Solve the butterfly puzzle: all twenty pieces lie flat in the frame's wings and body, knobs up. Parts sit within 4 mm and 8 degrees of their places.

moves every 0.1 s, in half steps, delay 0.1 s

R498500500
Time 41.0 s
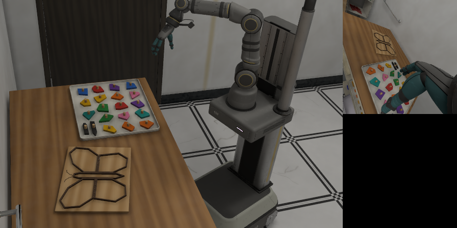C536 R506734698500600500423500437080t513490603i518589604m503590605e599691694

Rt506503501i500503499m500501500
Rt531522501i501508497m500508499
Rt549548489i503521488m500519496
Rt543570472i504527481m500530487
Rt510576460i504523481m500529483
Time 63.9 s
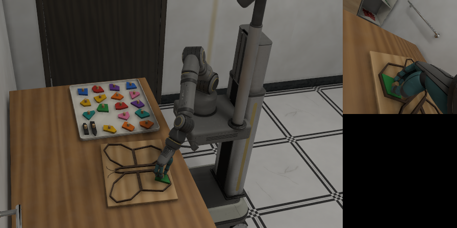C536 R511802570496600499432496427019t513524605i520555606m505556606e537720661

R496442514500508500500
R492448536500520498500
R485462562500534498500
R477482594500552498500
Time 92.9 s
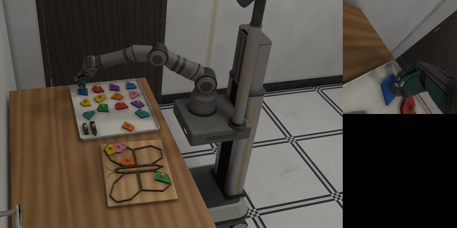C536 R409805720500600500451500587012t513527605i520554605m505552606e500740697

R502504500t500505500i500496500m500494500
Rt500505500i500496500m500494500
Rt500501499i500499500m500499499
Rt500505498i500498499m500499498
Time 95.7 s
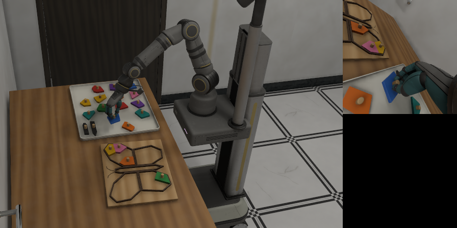C536 R458793645500600502434501425004t513532604i521551605m505547605e530712708

R574496381496410498500
R576496381498410498500
R576498381498412498500
R576498381498412498500
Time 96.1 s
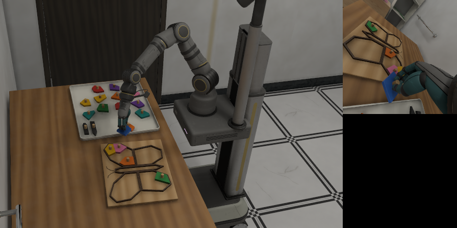C536 R469793628500600501474501404004t513532604i521551605m505547605e522717710

R576500381498412498500
R574500385498416500500i498495499
R569500393498420500500
R559502409498432500500
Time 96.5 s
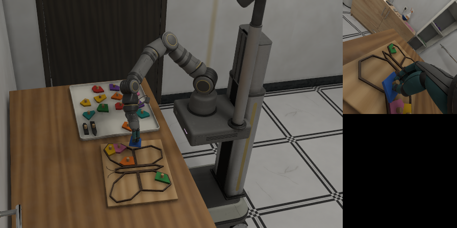C536 R483793606500600501528501404004t513532604i520551605m505547605e506730699

R547508427498446498500
R531514452500464500500
R518518474
R508514490500492500500
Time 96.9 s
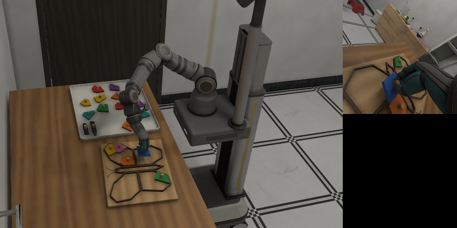C536 R489794596500600501551500414004t513532604i519551605m505547605e502736690

hold
R500502502498500500500
R498500502
hold
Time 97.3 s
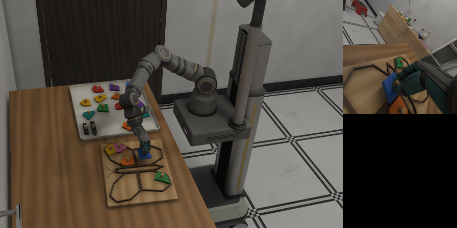C536 R490796595500600500553500415004t513532604i519551605m505547605e502738688

hold
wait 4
R494512504494504496500m500499500
R490526504488506492500
R490536506488506490500
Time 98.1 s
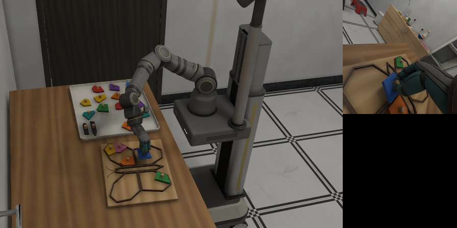C536 R490797595501600499552498414004t513532604i519551605m505547605e501739690

R496534502
R498528502
R500522500
R498516500
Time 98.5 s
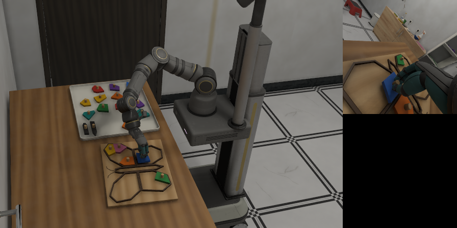C536 R489802596505600494550493414004t513532604i519551605m505547605e499742691

R498510498
hold
hold
hold
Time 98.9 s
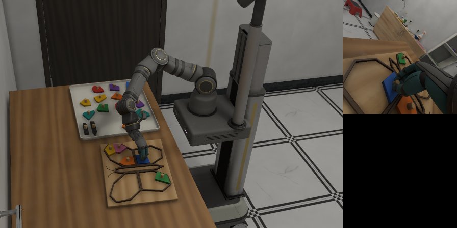C536 R489804595504600494550493414006t513531604i520552606m505547606e499743690

Rt500503499i500497499
R500498500t500499500i500499500m500500501
Ri500501500m500501500
Rt500498500i500502500m500502500
Rt500498500i500503500m500503500
R498496500t500497500i500503500m500504500
R498486500t500490500i500508500m500510500
R498474502t500490500i500505500
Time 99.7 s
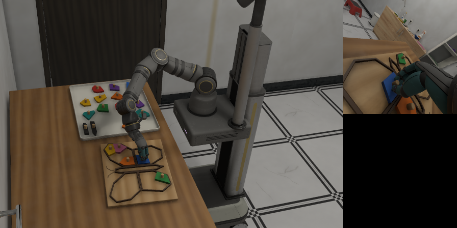C536 R489804595504600494550493414010t513529604i520554605m505550606e499743690

R498454506500502500500t500493500i500503500
R492442512500506500500e510478516
R480444530500516500500
R465460550500528502500
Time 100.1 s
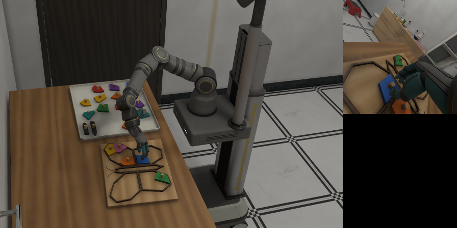C536 R488797596504600494548493413026t513520604i520559605m505558605e500739693

R443478581502544502500
R427490603502556502500
R412496621502568500500
R406500633502572500500
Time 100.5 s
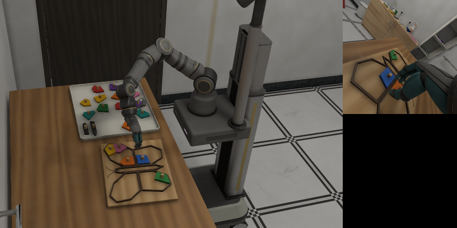C536 R480793606502600494530494405026t513520604i520559605m505558605e504734702

R402500637504576500500
R402500639504576500500
R402498637504578498500
R400500637504578498500
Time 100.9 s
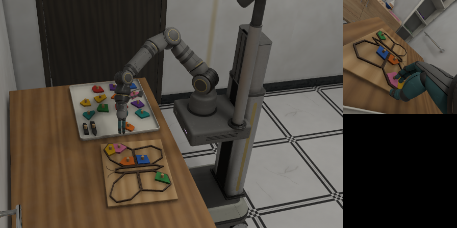C536 R464793628500600495488495401026t513520604i520559605m505558605e513726715

R400500639504578498500
R400500639504576500500
R400498639504576500500
R400498637502576500500
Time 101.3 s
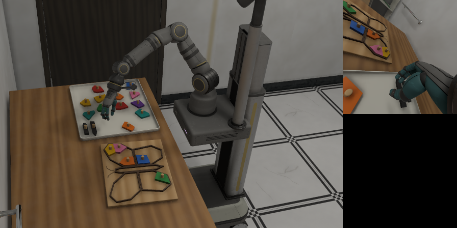C536 R446793654499600497442497419026t513520604i520559605m505558605e522720717

R400498637502578500500
R402498635502576498500
R406498629504574498500
R412500619504568498500
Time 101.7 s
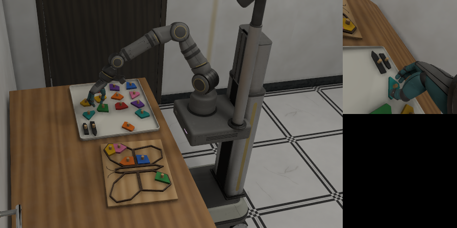C536 R431793674499600498415498447026t513520604i520559605m505558605e522719715

R425504599504558500500
R441510577502544500500
R463526549502528500500e474520496
R480538524
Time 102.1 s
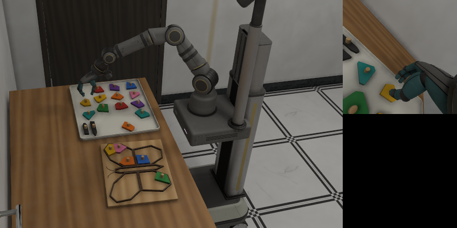C536 R417794693500600499402500482026t513520604i520559605m505558605e516722711

R492542508
R498534502
R500520500
hold
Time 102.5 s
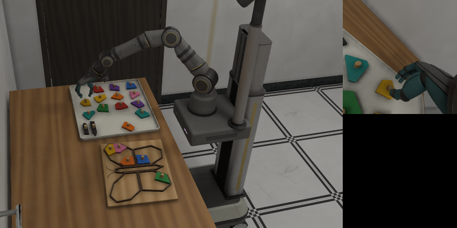C536 R416800696500600500401500486026t513520604i520559605m505558605e514724712

hold
R500500500500502500500
hold
hold
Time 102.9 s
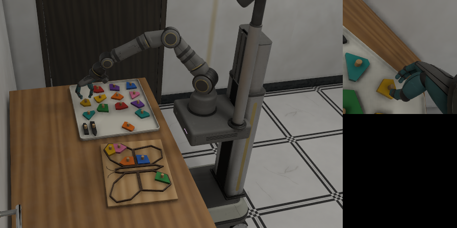C536 R416800696500600500401500486026t513520604i520559605m505558605e514724711

hold
R500514500t500505500i500494500m500495500
R502528500500498500500
R502532500i500494500m500495500
R500524500t500504500i500494500m500494500
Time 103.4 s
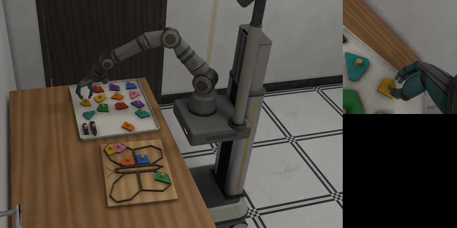C536 R416802696500600500401500486019t513523604i520555606m505555606e513725711

Ri500494500m500494500
Rt499503501i500494500m500494500
Rt499504500i500494499m500494499
Rt500505500i500494500m500494500
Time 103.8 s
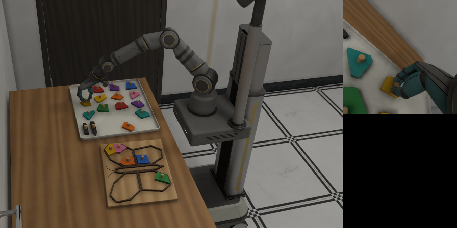C536 R416805696500600500401500485008t513527605i520548606m505548606e512726712

Rt500503499i500497499m500499499
Rt501507498i499498499m500498499
Rt501509497i499497497m500497497
Rt501508498i499499499
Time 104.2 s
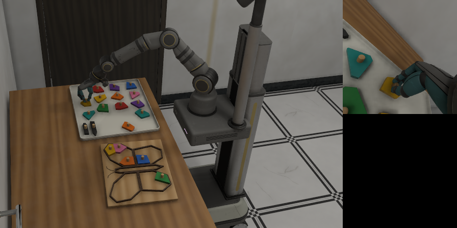C536 R416805696500600500401500486005t512527605i520544606m505547606e512726712

R502502500t501506498m500498498
Rt501505499i499498499m499498499
hold
Rt500504499
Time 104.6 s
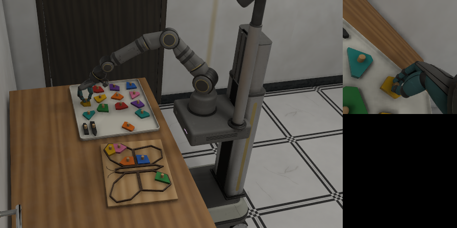C536 R416806696500600500401500485005t513529604i520546606m506547605e512726711

hold
hold
R500488500
R500474500
R500450498
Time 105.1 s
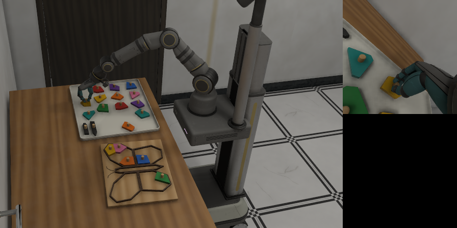C536 R416805696500600500401500486005t513528605i520546606m505547605e513725711

R504436492
R516436476500502500500
R529448454
R549470423500504500500
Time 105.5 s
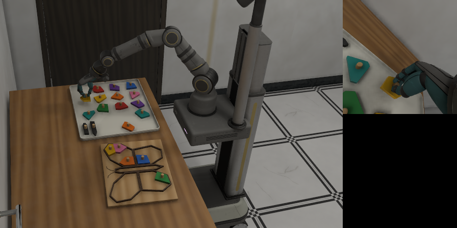C536 R417796694500600500401500486005t513528605i520546606m505547605e515722711

R563486397500506500500
R576496375500506500500
R584498363500508498500
R588498357500508498500
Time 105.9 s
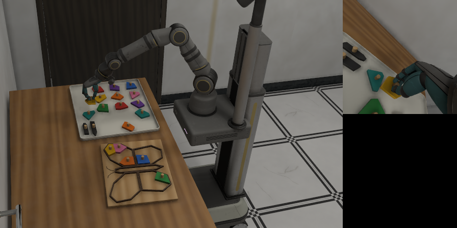C536 R426793679499600500401499489005t513528605i520546606m505547605e522716702

R590498355500508498500
R590498353500508500500
R590500355500508500500
R590500355500508500500t500505498e523498458
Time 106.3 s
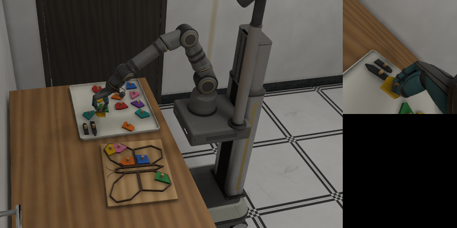C536 R441793656500600500400500493005t513528605i520546606m505547605e531711690

R590500355
R590498355498506498500i499496498
R588498355498508498500t500506498
R584498363498508500500m500497499
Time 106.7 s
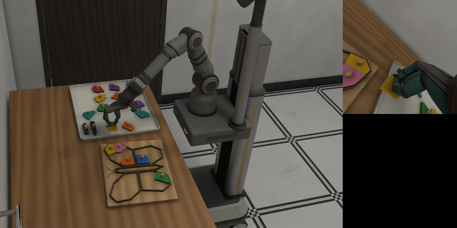C536 R456793631500600500400500497005t513529604i520546606m505547605e534711683

R576502375500506500500
R561506401500504500500
R545510427500504500500
R527514458
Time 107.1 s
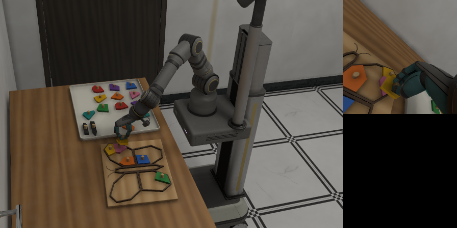C536 R469793610500600500400500501005t513529604i520546605m505547605e533715674

R514516480
R504512494t500504499i500497499m501498499
hold
hold
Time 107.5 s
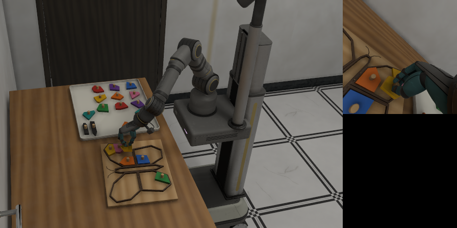C536 R473795604500600500400500502005t513529604i520546605m505547605e533717670

Ri499498499
hold
hold
hold
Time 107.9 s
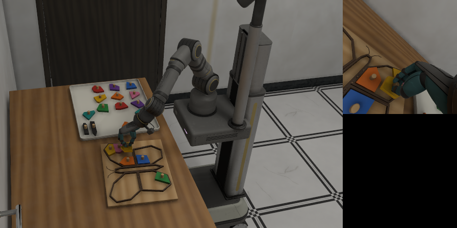C536 R473796604500600500400500502005t512528604i520546605m506547605e533717670

hold
R498498502
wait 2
R498510500506492502500
R498524500512486504500
R500534500512486504500
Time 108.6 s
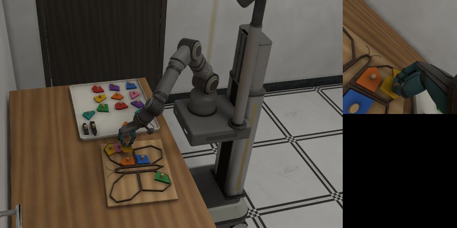C536 R472797604499600503400499499005t512528604i520546605m506547605e532717669

R500534500
R500528502
R500522502
R502516502
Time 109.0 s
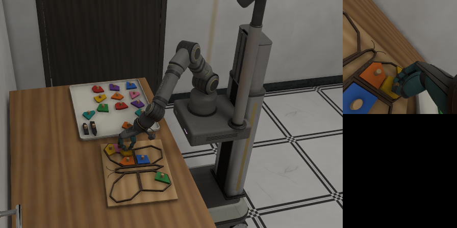C536 R473802604498600506400498495005t512528604i520546605m506547605e532719668

R504510502
hold
hold
hold
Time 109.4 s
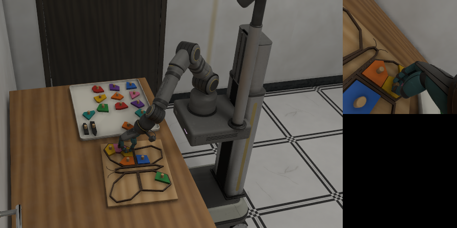C536 R473804604498600506400498495005t512528604i520546605m506547605e531719667

Rt500503499
R498498502t500501500i500499500m500499500
R498496502t500499500i500501500m500501500
Rt500499500i500502500m500502500
Rt500498500i500502500m500502500
R500496502t500498500i500503500m500503500
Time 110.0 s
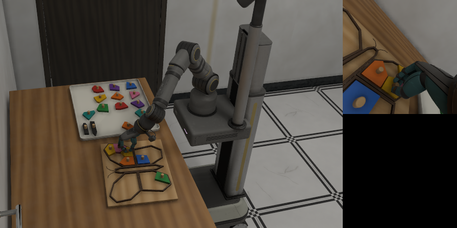C536 R473803604498600506400498495009t512527604i520547605m506549605e531719667

R500486502t500495500i500507500m500507500
R500472502t500493500i500510500m500509500
R496454506500502500500t500496500
R492442516500504500500
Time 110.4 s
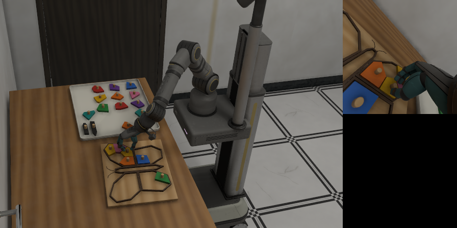C536 R473800604498600506400498495023t512521604i520556605m506557605e532718668

R483450542500510500500
R471466570498516500500
R455484607498524500500
R442492631498530500500
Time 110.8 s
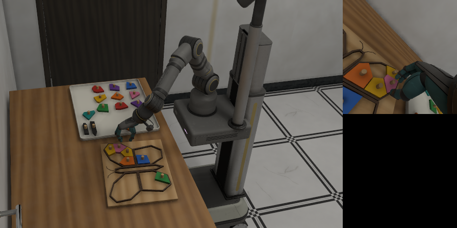C536 R469793614498600505400498503025t512521604i520558605m506559605e535714674

R434496653498534498500
R430498661496536498500
R430498667496538498500t500499500
R430500667496538500500
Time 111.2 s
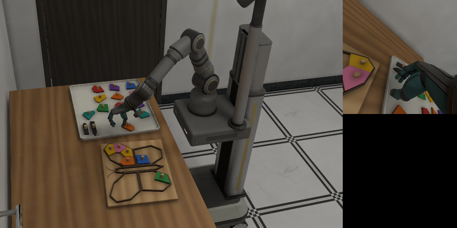C536 R460793636499600504402499520025t512521604i520558605m506559606e536711680

R430500667498538500500
R430500665498538500500
R434498659498536500500
R436500651498534500500
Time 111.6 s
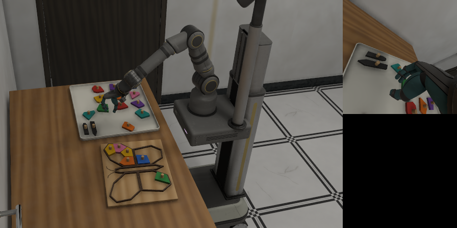C536 R447793666500600501410500543026t512520604i520558605m506559606e535710687

R446502629498530502500
R457508603498524502500
R473522566
R484536536500508500500e474512506
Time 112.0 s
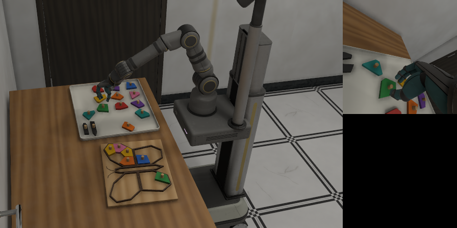C536 R439794685500600500417500556026t512520604i520558605m506559606e530712689

R492540516
R498536504
hold
R500510500
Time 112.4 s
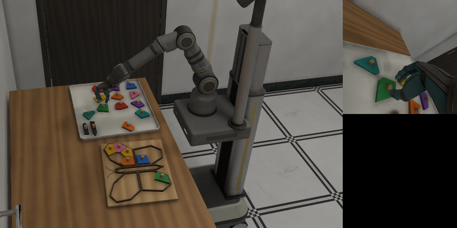C536 R438799687500600500418500557026t512520604i520558605m506559606e527713690

hold
R498500500
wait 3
R500516500t501503500i500498500m499497500
R500528500t501505500i500496500m499494500
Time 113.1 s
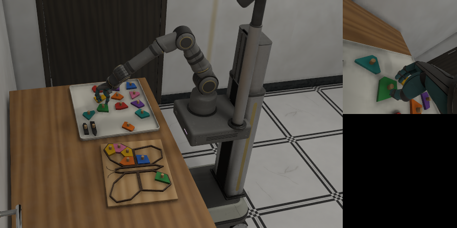C536 R438800687500600500418500557026t512520604i520558605m506559606e527714689

R500532500i500496500
R500524500t500504500i500495500m500494500
Rt500504500i500495500m500494500
Ri500495500m500494500
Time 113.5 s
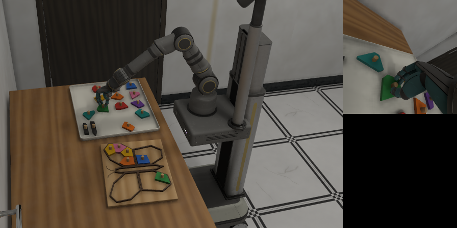C536 R438805687500600500418500557015t513525604i520553605m505552606e525715688

Rt500504500i500495500m500494499
Rt500504500i500495500m500494499
Rt500504500i500495500m500495500
Rt500502499i499499499m500500499
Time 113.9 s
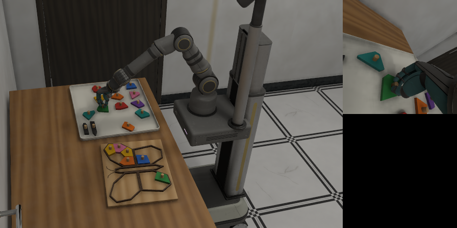C536 R438805687500600500418500557007t513528605i520548606m505546605e525715688

Rt500506498i499498499m500499499
Rt500507497i499498498m500499498
R500502500t500507498i499496499m500497499
hold
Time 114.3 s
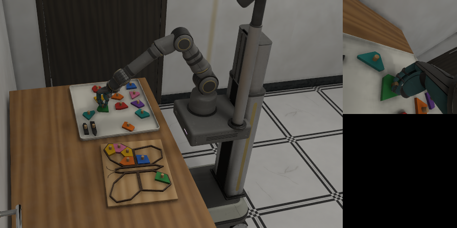C536 R438805687500600500418500557005t513529604i520548605m505545605e525715688

Ri499495499
hold
hold
R500490500
R500478500
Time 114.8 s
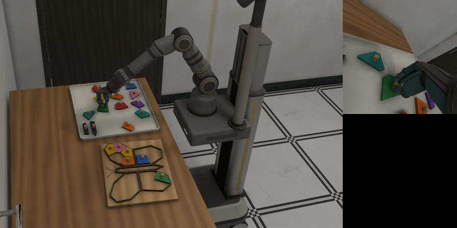C536 R438805686500600500418500557005t513529604i520548606m505545605e525715688

R500454498500498502500
R504438496500496502500
R512436482500488500500
R524448464500476500500
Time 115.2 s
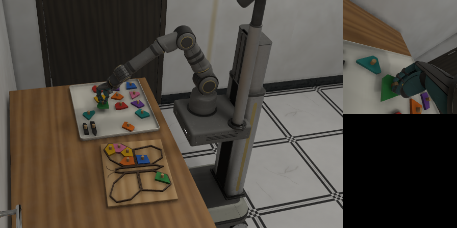C536 R439798686499600500417499556005t513529604i520548606m505545605e528713689

R541468437500460500500
R555484415500444500500
R569494395500432500500
R576500383500424498500
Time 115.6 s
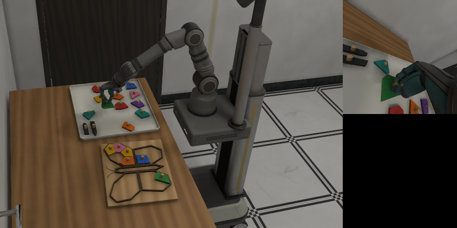C536 R445793675499600500407499536005t513529604i520548606m505545605e536710691

R582500377500420498500
R582500373500418498500
R582500373498416500500
R582500373498416500500
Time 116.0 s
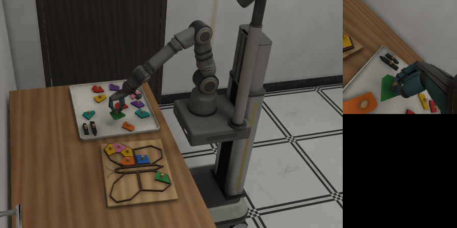C536 R459793655499600501400499491005t513529604i520548606m505545605e544707692

R582500373498416500500
R582500373500418500500
R582500373500418498500
R580500373500418498500
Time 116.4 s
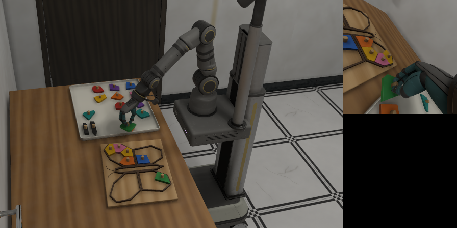C536 R473793634499600500416499446005t513529604i520548606m505545605e548706691

R576500381498422498500
R569500391498430498500t502506499
R555504411498444498500
R541510433498458498500
